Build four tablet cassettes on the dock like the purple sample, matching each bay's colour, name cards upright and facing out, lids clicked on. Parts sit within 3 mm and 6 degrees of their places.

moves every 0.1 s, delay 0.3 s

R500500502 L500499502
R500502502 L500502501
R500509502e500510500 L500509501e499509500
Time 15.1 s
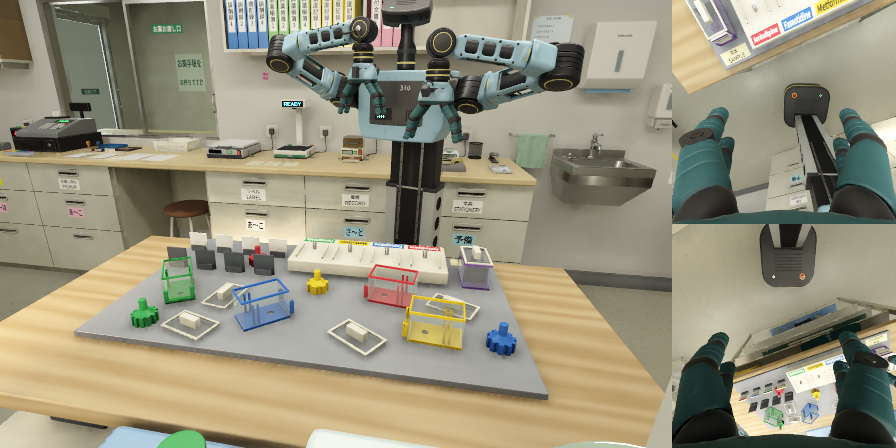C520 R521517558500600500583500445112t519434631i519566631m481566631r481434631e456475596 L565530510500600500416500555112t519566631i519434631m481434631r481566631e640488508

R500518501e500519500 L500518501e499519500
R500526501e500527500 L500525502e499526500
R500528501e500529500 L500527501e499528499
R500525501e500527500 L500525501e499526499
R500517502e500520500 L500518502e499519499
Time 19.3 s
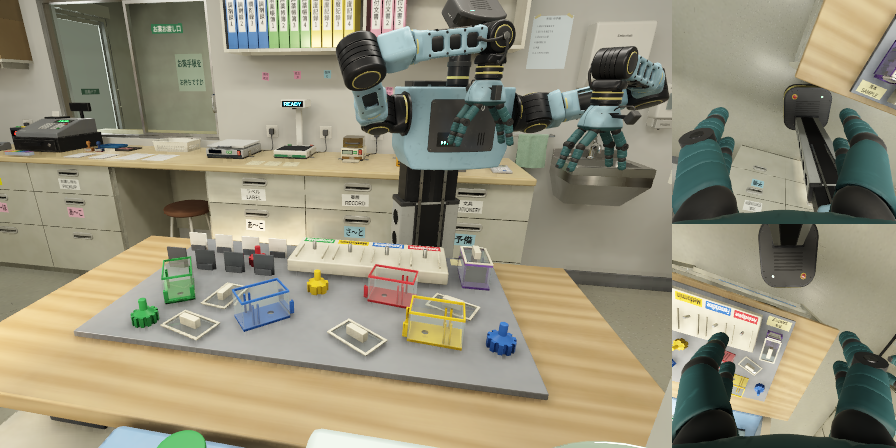C520 R588529485500600500599500515112t519434631i519566631m481566631r481434631e514487470 L653542478500600500401500485112t519566631i519434631m481434631r481566631e710501527

R448548449500473500500t500510500i500489500m500489500r500511500e445542510 L544499508
R439554441499468500500t500505501i500493501m500493501r500507501 L551499512
R435557437499465500500t500522499i500466497m500466497r500534497 L555499517
R433558436499464501500t500506500i500492500m500492500r500508500 L555500521
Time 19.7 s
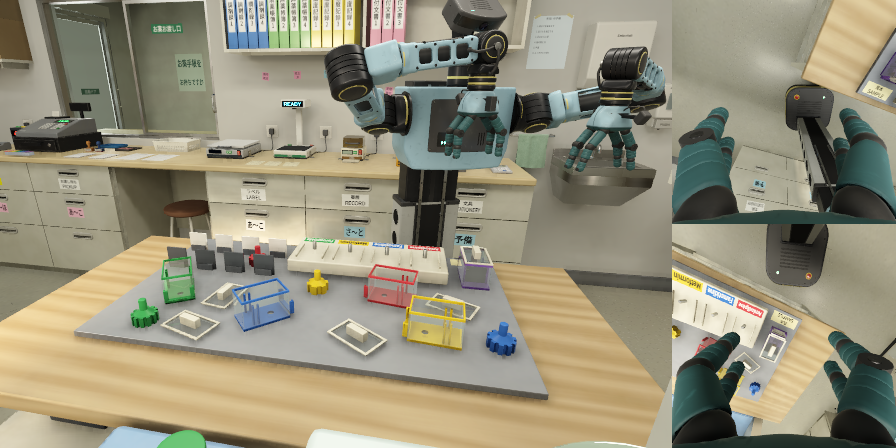C520 R580537477500600501596500529090t519447631i519553631m481553631r481447631e505495469 L660542478499600500401499485112t519566631i519434631m481434631r481566631e712504532

R433559436498464501500t500525495i500464492m500464492r500536492 L555500526
R434558436498465501500t500491500i500513500m500513500r500487500 L553500529
R437556440498468501500i500514500m500514500r500486500e483519515 L548500530
R444551446498471501500e492513508 L541500529
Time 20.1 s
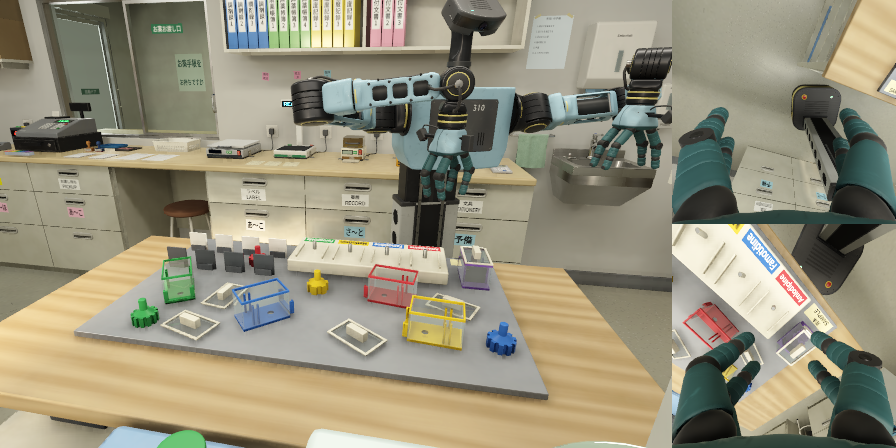C520 R559556455501600502577498564050t519465631i519531632m481531632r481469632e486510477 L678542483499600500401499485112t519566631i519434631m481434631r481566631e715512546

R457539459498478501500 L530500523e496510525
R471527472498485501500 L520499517e496503516
R484514485498492501500 L510499510e498499509
L504499506
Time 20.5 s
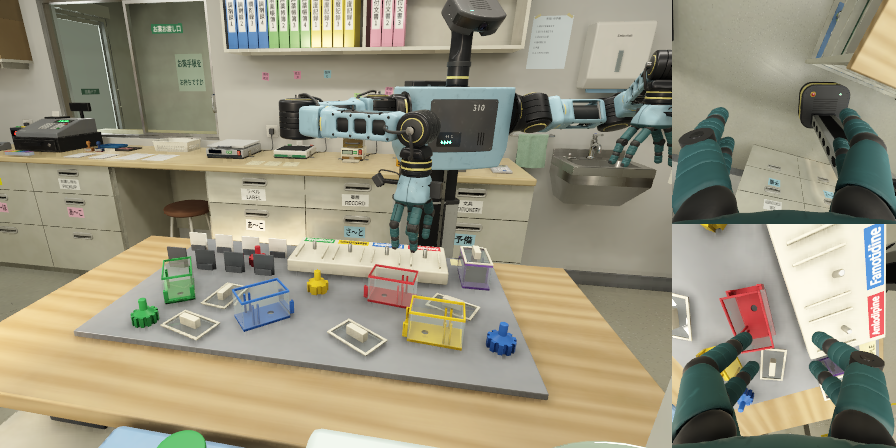C520 R538575434501600502547498588066t519458632i519540631m481540631r481460631e479518483 L695542493499600499401499485112t519566631i519434631m481434631r481566631e714520560

L501500503
hold
hold
hold
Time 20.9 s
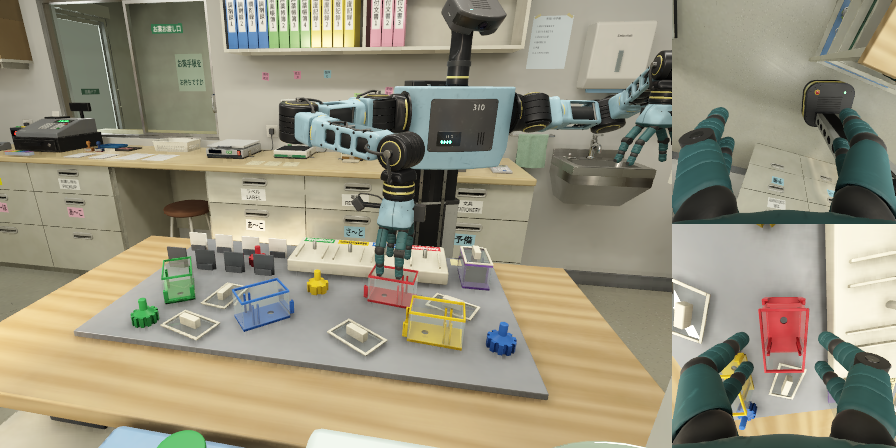C520 R531583427500600501534499594072t519456631i519544631m481544631r481456631e479519483 L700542497500600500401500485112t519566631i519434631m481434631r481566631e713521565

hold
R499499502 L499499501
L499499502
hold
L499499502
hold
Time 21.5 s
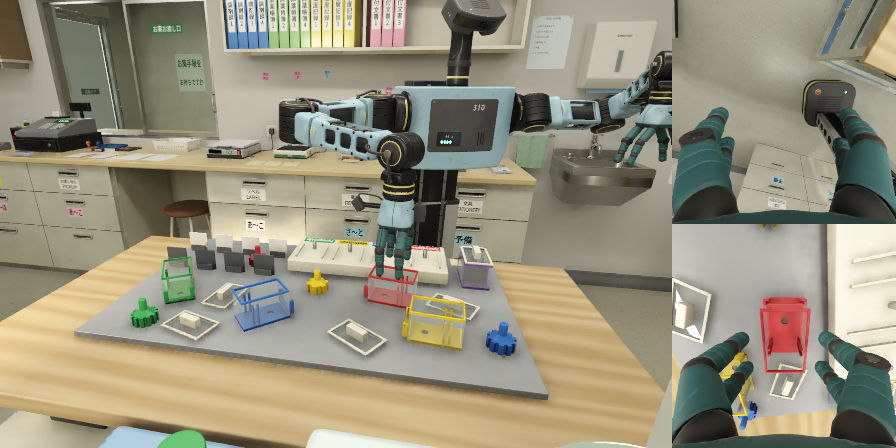C520 R531583427500600500534500594072t519456631i519544631m481544631r481456631e479519483 L700542497500600500401500485112t519566631i519434631m481434631r481566631e713521565

hold
R500504501
R500509502
R500514502
R500517501t500504500i500495500m500495500r500505500
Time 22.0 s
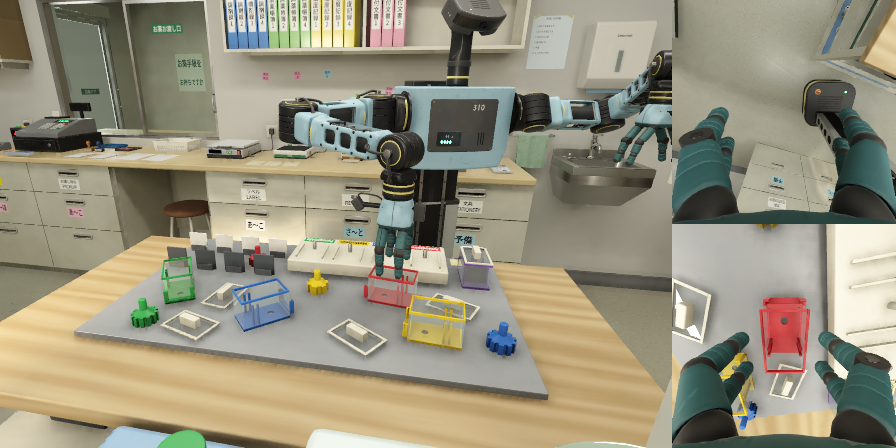C520 R531583427500600500534500594072t519456631i519544631m481544631r481456631e479519483 L700542497500600500401500485112t519566631i519434631m481434631r481566631e712521565

R500516501
R499513501
R499507501t500504500i500495500m500495500r500505500
Rt500504500i500495500m500495500r500505500
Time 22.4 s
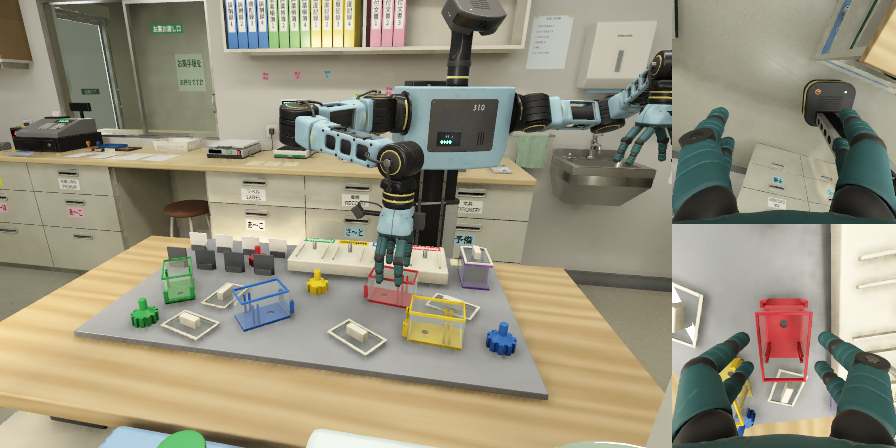C520 R531588427500600500534500594069t519457631i519542631m481542631r481458631e479520483 L700542497500600500401500485112t519566631i519434631m481434631r481566631e712521565

Rt500504500i500495500m500495500r500505500
Rt500505500i500495500m500495500r500505500
Rt500505500i500495500m500495500r500501500
R500500501t500500499i500499500m500499500
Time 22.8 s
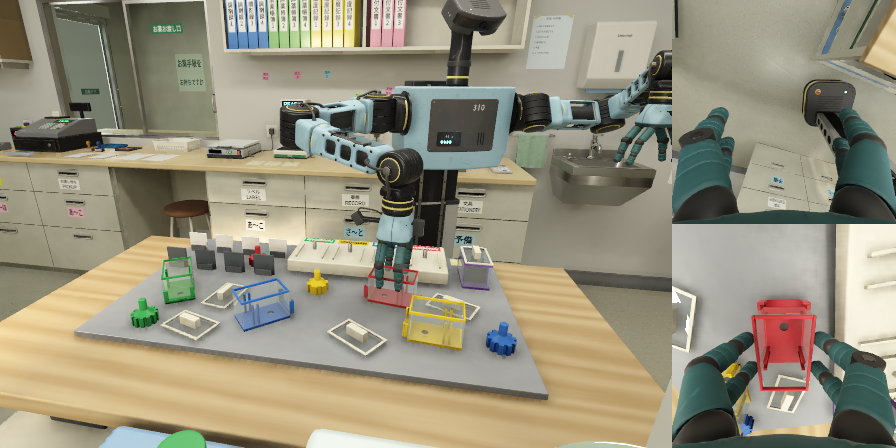C520 R531590427500600500534500594058t519462631i519537631m481537631r481463631e479522483 L700542497500600500401500485112t519566631i519434631m481434631r481566631e712521565

Rt500506499i500490499m500490499r500510499
R500499501t500512497i500481496m500481496r500520496
R500492502500501500500t500517497i500475494m500475494r500526494
R502483504499504500500
R507468511499514500500t500515497
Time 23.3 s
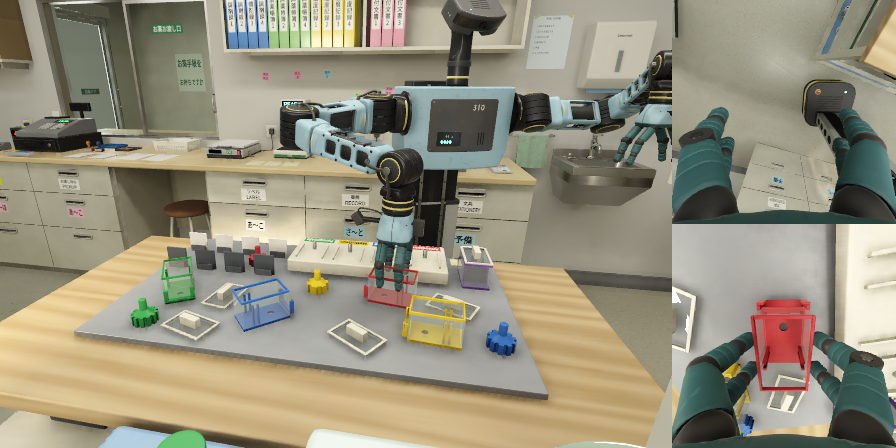C520 R531590427500600500534500594054t519464631i519535631m481535631r481464631e479522482 L700542497500600500401500485112t519566631i519434631m481434631r481566631e712521565

R514457519500526499500
R522458530500540499500
R529468538501552500500
R534482544501560500500e503493497 Le500500498
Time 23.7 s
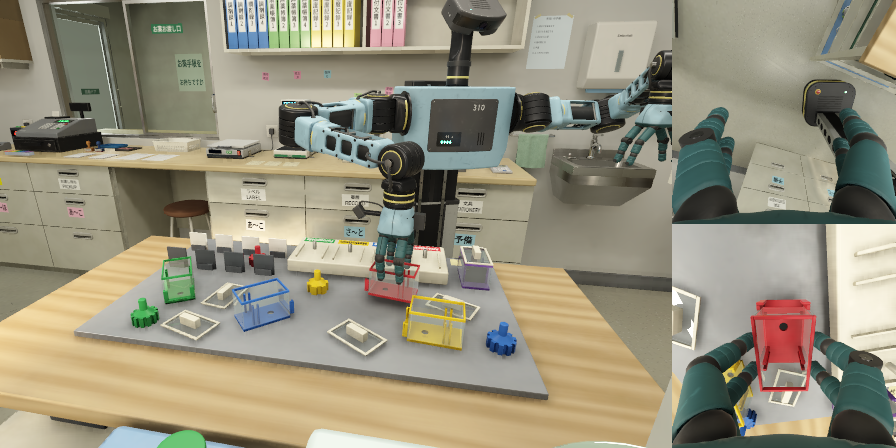C520 R532585428500600500540500592052t519466631i519534631m481534631r481466631e479520483 L700542497500600500401500485112t519566631i519434631m481434631r481566631e712521565

R536492546501563500500e506494494
R534497544501561499500
R530499540501555499500
R522500531501542499500
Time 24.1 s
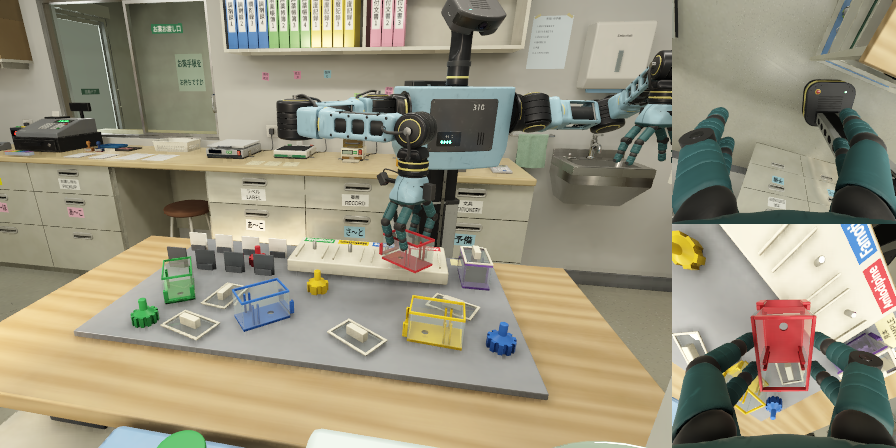C520 R541574440500600499582500557052t519466630i519534631m481534631r481466631e478518484 L700542497500600500401500485112t519566631i519434631m481434631r481566631e712521565

R515500522501528499500
R507500512501515499500
hold
hold
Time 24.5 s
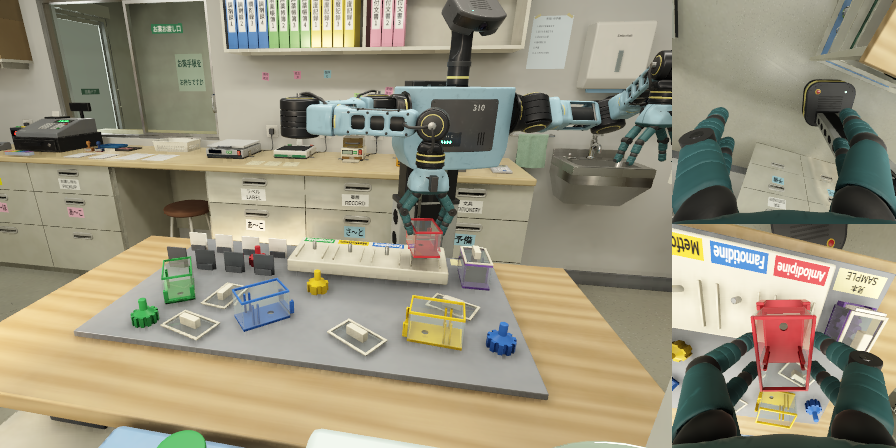C520 R552573454500600500600500490052t519466630i519534631m481534631r481466631e481517481 L700542497500600500401500485112t519566631i519434631m481434631r481566631e713521565

hold
R500499501
R500500501
R500503501
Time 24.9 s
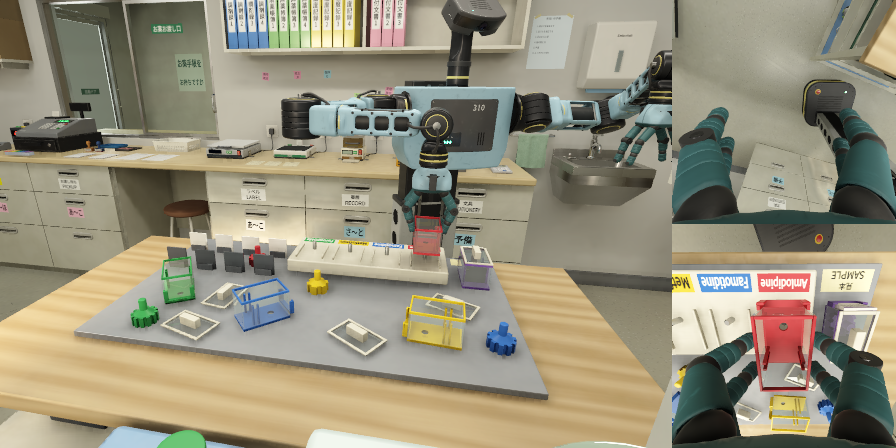C520 R554573456500600500598500482052t519466630i519534631m481534631r481466631e481517481 L700542497500600500401500485112t519566631i519434631m481434631r481566631e713521565

R499507501499501500500
R499512502
R499515502
R499516501
R499514501
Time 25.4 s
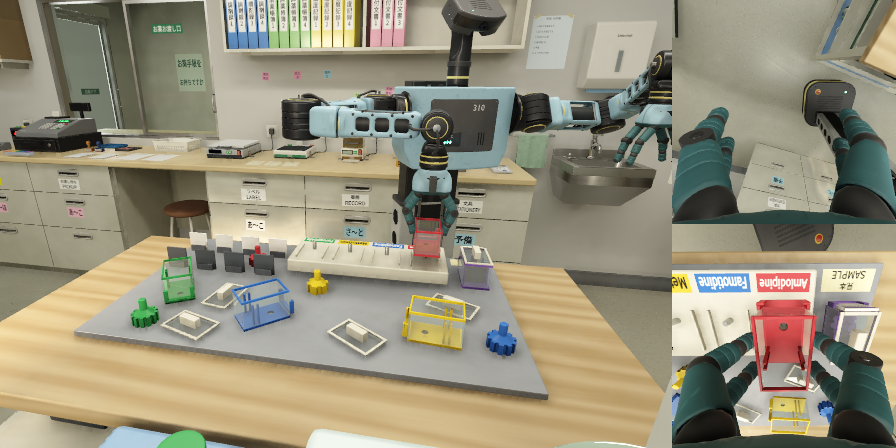C520 R554575456500600500598500481052t519466630i519534631m481534631r481466631e481517481 L700542497500600500401500485112t519566631i519434631m481434631r481566631e713521565

R499511501
R500507501t500511498i500482496m500482496r500518496
Rt500504499i500494499m500494499r500506499
R499501501t500499500i500501500m500501500r500499500
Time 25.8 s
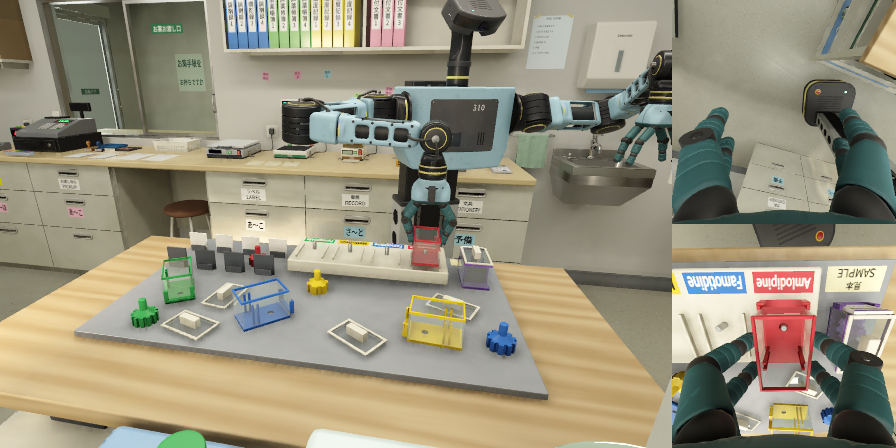C520 R554580456500600500598500481052t519466630i519534631m481534631r481466631e481519481 L700542497500600500401500485112t519566631i519434631m481434631r481566631e713521565

R499500501t500497500i500503500m500503500r500497500
R499500501t500495500i500505500m500505500r500495500
Rt500494500i500506500m500506500r500494500
Rr500496500
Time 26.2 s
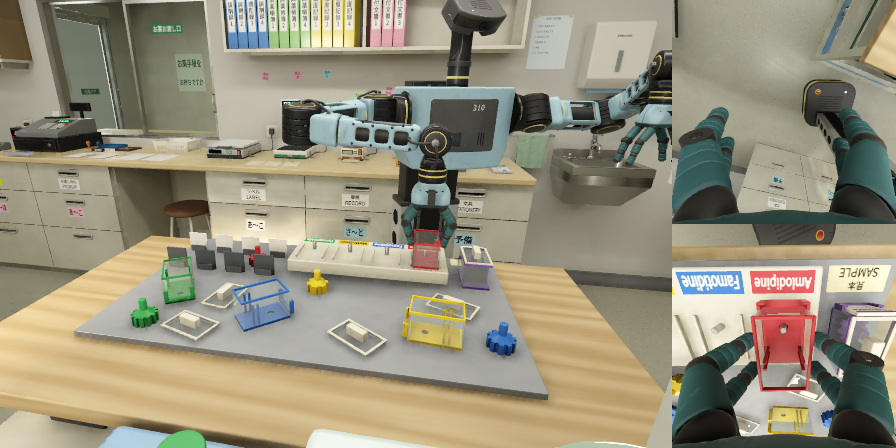C520 R554582456500600500598500481055t519464630i519536631m481536631r481464631e481520481 L700542497500600500401500485112t519566631i519434631m481434631r481566631e713521565

Rt500498501i500502500m500502500
hold
hold
hold
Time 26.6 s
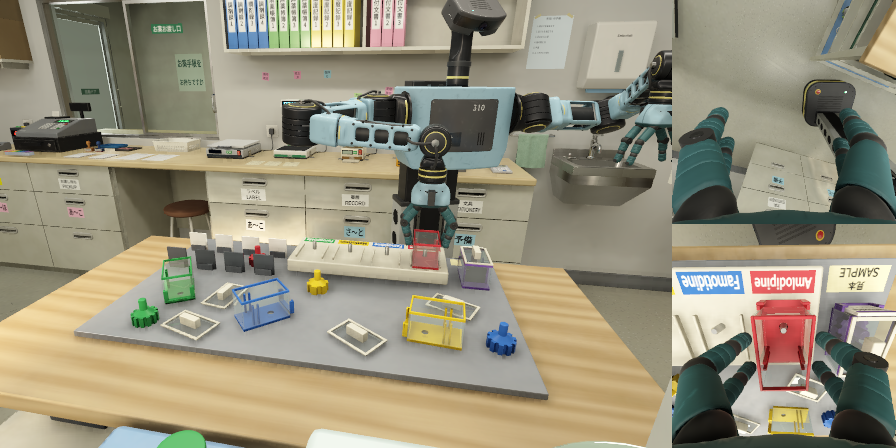C520 R554582456500600500598500481066t519458631i519541631m481541631r481459631e481520481 L700542497500600500401500485112t519566631i519434631m481434631r481566631e713521565

R499493501
R499486501t500497500i500503500m500503500r500497500
R496479499
R492477497500502500500
R480483491500505500500
R467490483500509500500
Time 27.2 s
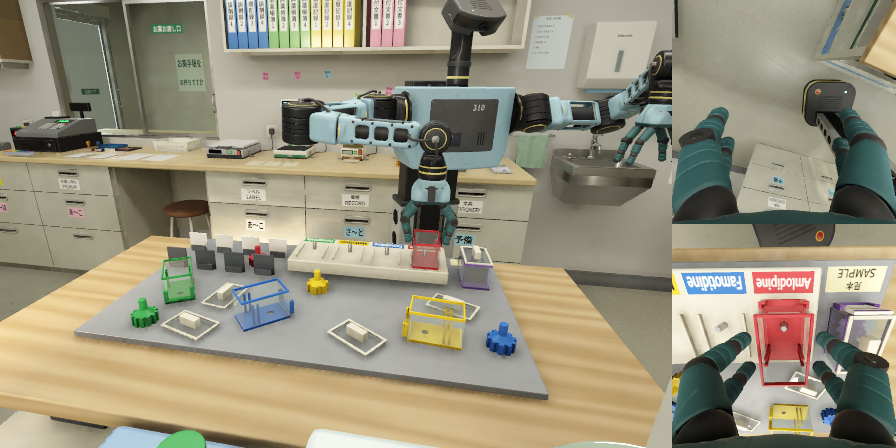C520 R554579456500600500598500481068t519457631i519542631m481542631r481458631e481520481 L700542497500600500401500485112t519566631i519434631m481434631r481566631e713521565

R450496474500514500500
R437499467500517500500
R427500463500520500500
R424500461500521500500e483498526
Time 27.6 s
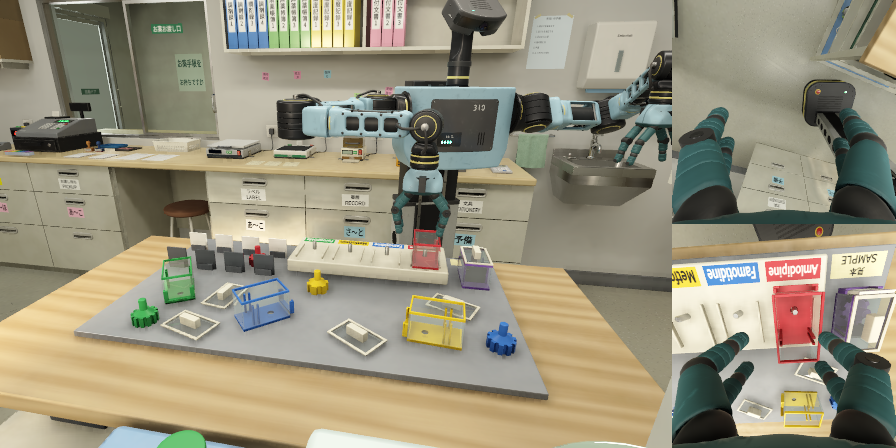C520 R546573452501600500597499474072t519456631i519544631m481544631r481457631e478518484 L700542497500600500401500485112t519566631i519434631m481434631r481566631e713521565

R422501461500521501500e488498519
R422502460500521501500e493499512
R422505460499521501500e497501504
R422508460499522501500e501502497
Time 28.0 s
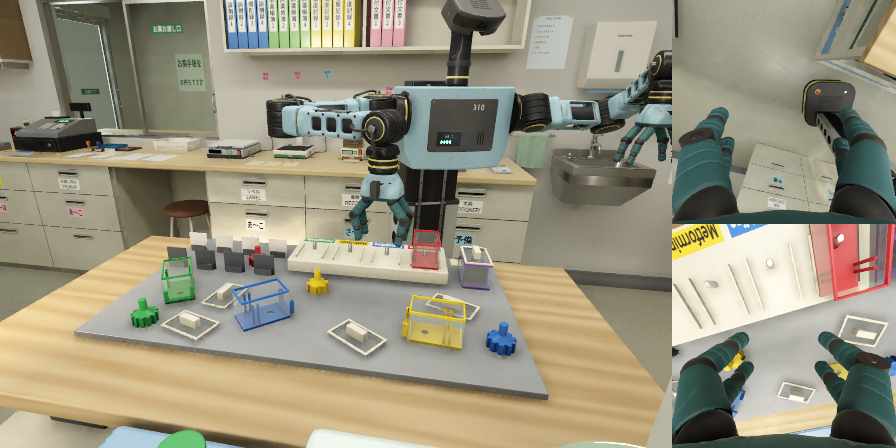C520 R522573439501600500588499452072t519456631i519544631m481544631r481457631e470518495 L700542497500600500401500485112t519566631i519434631m481434631r481566631e713521565

R423512460499522501500e506502488
R424516460499521502500e511502480
R430517463499519502500
R439516468499517502500
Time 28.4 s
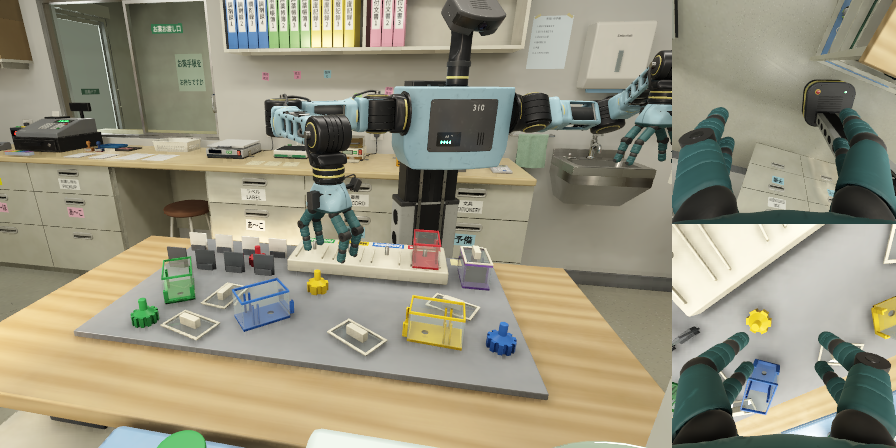C520 R495575425502600501573499432072t519456631i519544631m481544631r481457631e469518497 L700542497500600500401500485112t519566631i519434631m481434631r481566631e713521565

R455512477499513502500
R470508485499508502500
R484504492499504501500
R494502497499502501500
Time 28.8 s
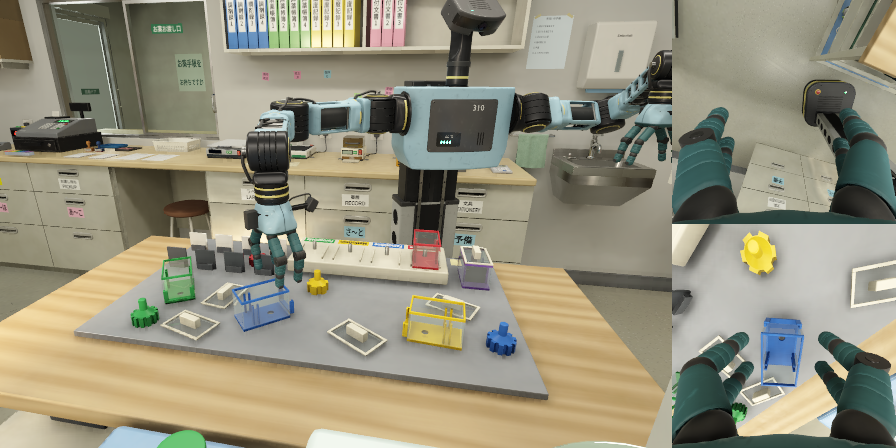C520 R472581412501600501556500417072t519456631i519544631m481544631r481457631e473519490 L700542497500600500401500485112t519566631i519434631m481434631r481566631e713521565

hold
hold
R500499501
R500500501
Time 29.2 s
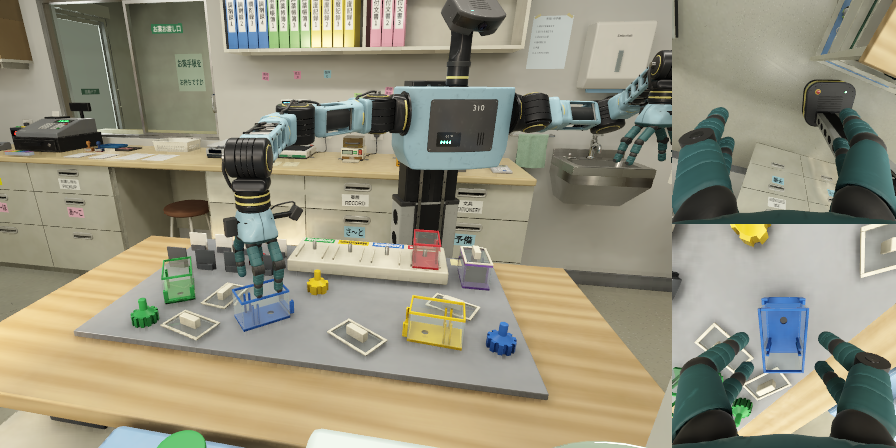C520 R466583409501600500551500414072t519456631i519544631m481544631r481457631e477520485 L700542497500600500401500485112t519566631i519434631m481434631r481566631e713521565

R500503501
R500508502
R501513502
R501517502t500504500i500495500m500495500r500505500
R500516501
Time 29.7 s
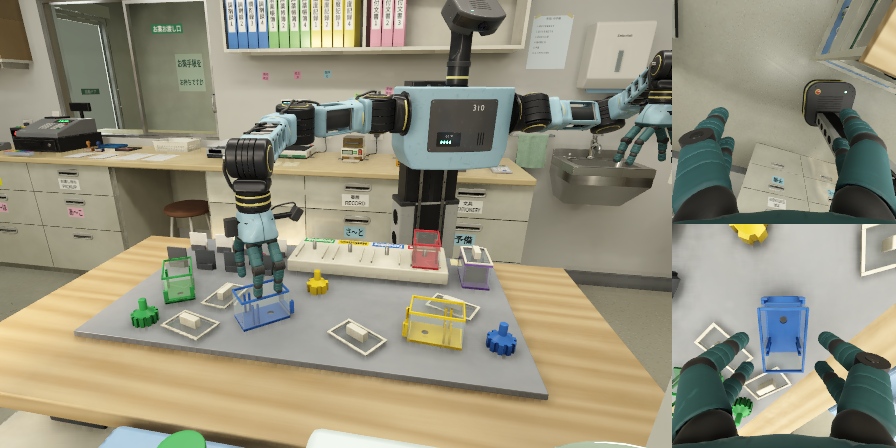C520 R466583409500600500551500414072t519456631i519544631m481544631r481457631e477520485 L700542497500600500401500485112t519566631i519434631m481434631r481566631e713521565

R500512501t500504500i500495500r500505500
R500507501t500504500i500495500m500495500r500505500
Rt500505500i500495500m500495500r500505500
Ri500495500m500495500r500505500
